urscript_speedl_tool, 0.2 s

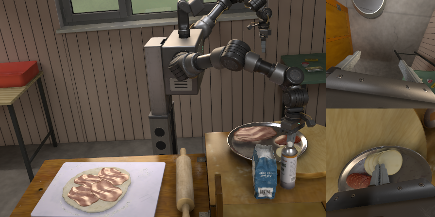R 444 815 1271, -5 100 -5, -74 -8 -67, 2. L 549 670 2163, 0 100 0, 20 0 98, 110. Base. Camera 978, -4 43 90, 100 9 0

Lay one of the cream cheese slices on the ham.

speedl(in_tool([0.001, 0.008, -0.057, 0.00, 0.00, 0.00]), a=5) # right
rq_move(254) # right
speedl(in_tool([0.000, 0.000, 0.000, 0.00, 0.00, 0.00]), a=5) # left
rq_move(0) # left
set_base([0.000, 0.000, 0.00])
